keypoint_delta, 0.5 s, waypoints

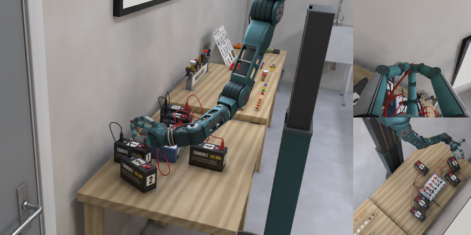R -113 629 1400, -75 -8 65, 59 -53 61, 5, tips 0 -14 151, 4 2 150, -12 7 151. Base. Camera 888, 3 39 92, 100 -6 0

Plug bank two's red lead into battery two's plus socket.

R495502501504498504497504498t499508496i500498499m508490494 B501500500
